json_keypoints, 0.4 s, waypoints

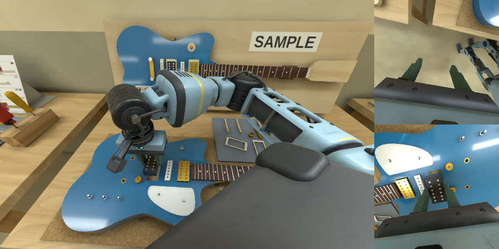R 411 -51 948, 0 0 -100, 57 82 0, 37. L 355 400 1031, 0 0 -100, -59 -81 0, 70. Base. Head -32 45. Camera 187 -42 1304, 60 -37 -71, -53 -85 0
{"right": {"points": [411.0, -51.0, 1068.5, 394.1, -74.6, 948.6, 427.0, -27.7, 948.4]}, "left": {"points": [355.0, 399.6, 1151.1, 328.1, 364.1, 1031.0, 381.1, 436.2, 1031.1]}, "base": [0.0, 0.0, 0.000], "head": [-0.557, 0.785]}

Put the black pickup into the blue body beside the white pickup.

{"right": {"points": [411.3, -48.3, 1066.5, 397.3, -67.7, 946.6, 424.3, -29.2, 946.5]}, "left": {"points": [355.0, 399.1, 1151.5, 328.2, 363.7, 1031.4, 380.9, 435.5, 1031.5]}, "head": [-0.555, 0.785]}
